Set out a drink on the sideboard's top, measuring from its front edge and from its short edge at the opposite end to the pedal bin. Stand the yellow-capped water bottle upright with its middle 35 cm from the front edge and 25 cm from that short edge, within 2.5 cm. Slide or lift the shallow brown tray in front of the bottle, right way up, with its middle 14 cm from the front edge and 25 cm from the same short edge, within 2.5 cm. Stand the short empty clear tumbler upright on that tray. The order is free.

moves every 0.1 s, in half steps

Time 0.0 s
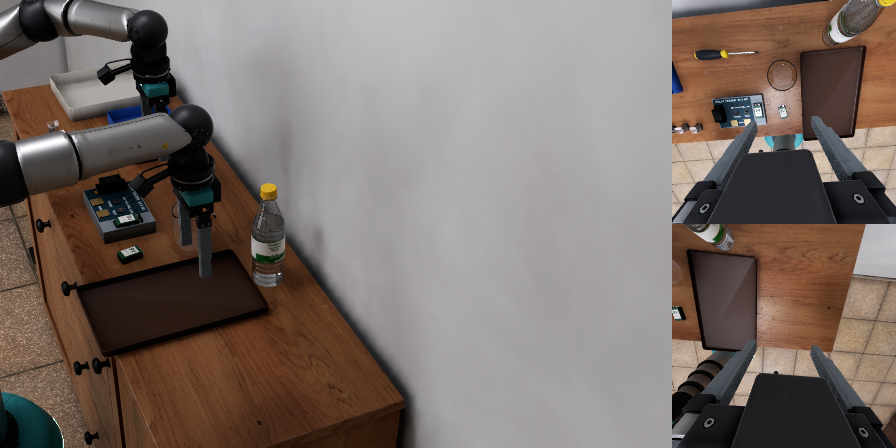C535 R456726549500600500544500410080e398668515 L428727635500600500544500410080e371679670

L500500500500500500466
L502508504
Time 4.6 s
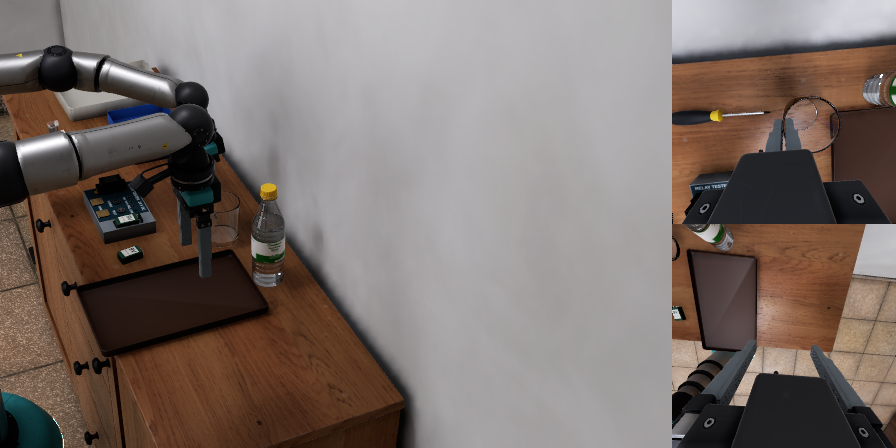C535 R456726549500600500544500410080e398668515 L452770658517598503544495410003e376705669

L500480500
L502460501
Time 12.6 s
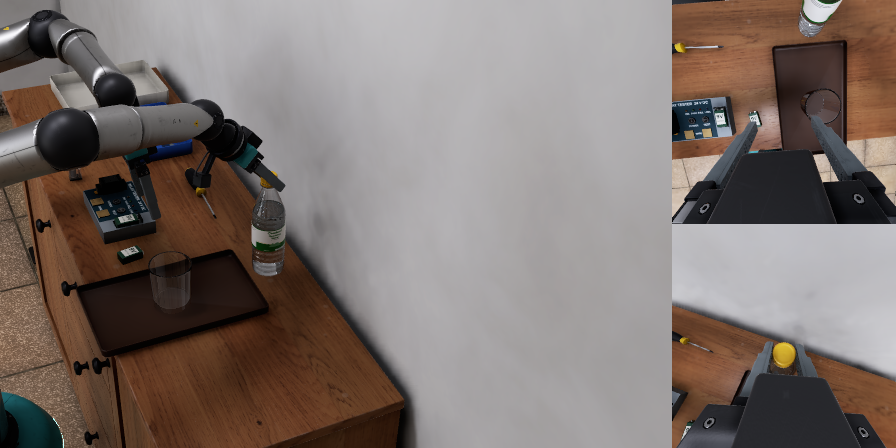C535 R484733619548577542566500425031e413670543 L426746614518598503544495410080e375685666

R508498486500504500500
R519498469500508500500
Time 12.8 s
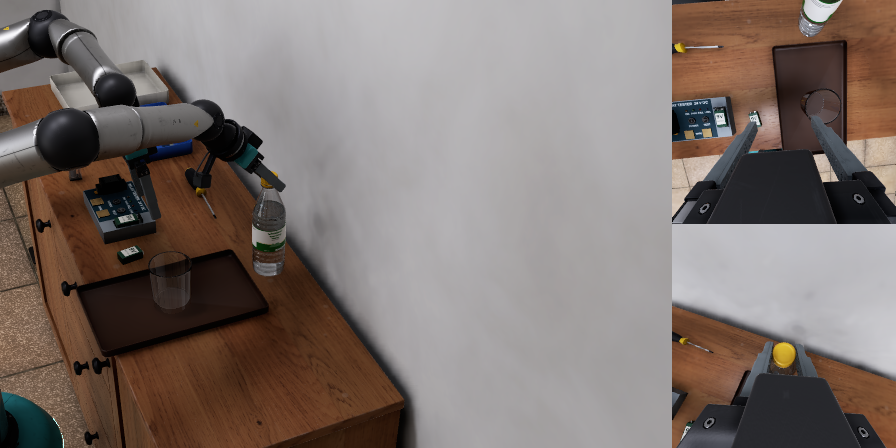C535 R485733618549577542565500424031e413670543 L426746614518598503544495410080e375685666

R536498447498512499500
R547498428498518499500
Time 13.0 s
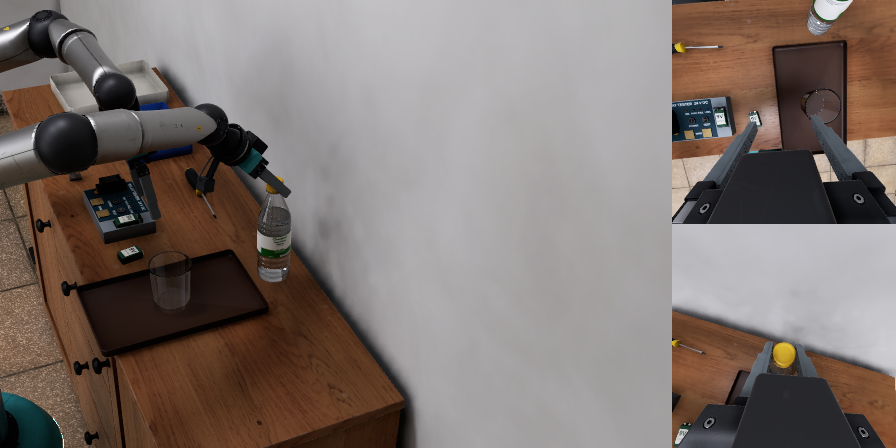C535 R489733612551577539561500421031e413671541 L426746614518598503544495410080e375685666

R553498417500522500500
R555498414500522500500
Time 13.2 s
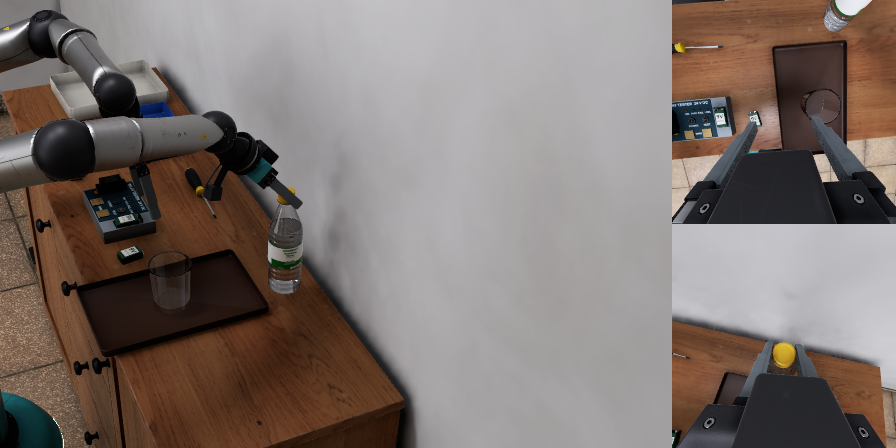C535 R494733603554577535555500416031e413673538 L426746614518598503544495410080e375685666

R552502421498520499500 L500500500
R542506434498518499500
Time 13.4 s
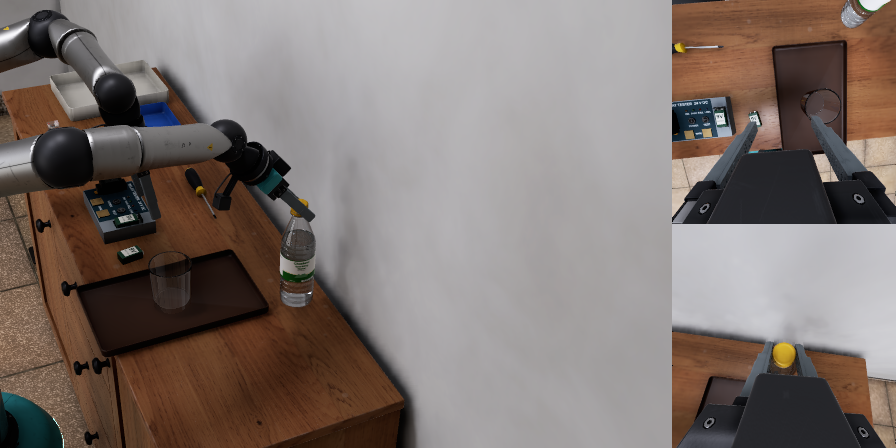C535 R500733595556577531548500412031e413675537 L426746614518598503544495410080e375685666

R526518459
R510530483501504498500
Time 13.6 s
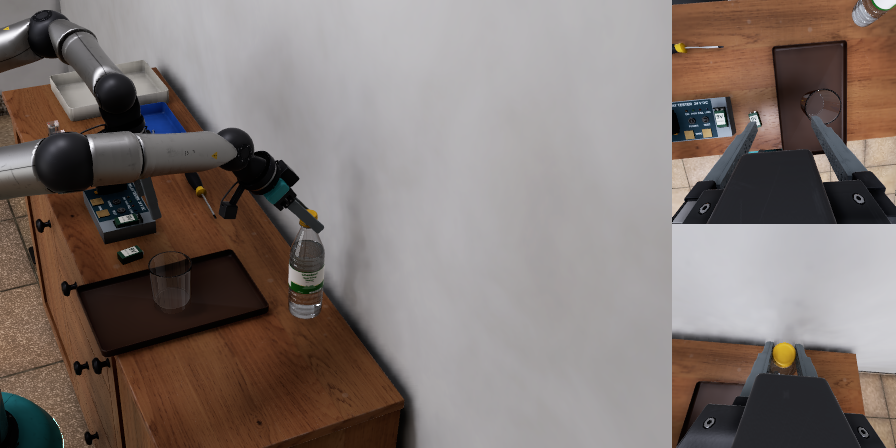C535 R504735589557577528544500410031e414676536 L426746614518598503544495410080e375685666

R502530497
R500518500
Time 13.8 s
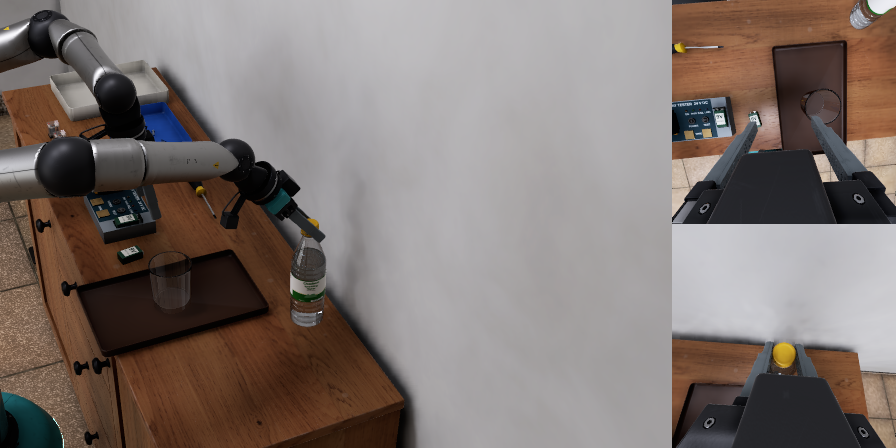C535 R504739589558576528544500410031e414678536 L426746614518598503544495410080e375685666

hold
R497502500
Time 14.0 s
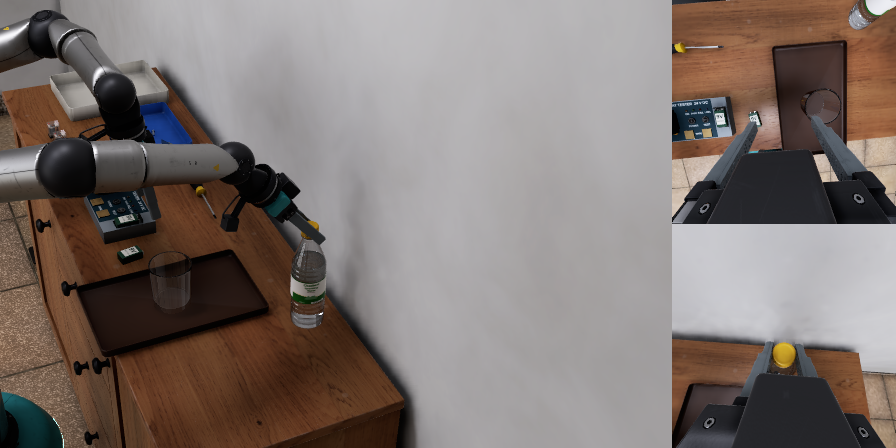C535 R504740589558576528544500410031e415678536 L426746614518598503544495410080e375685666

hold
R498502499
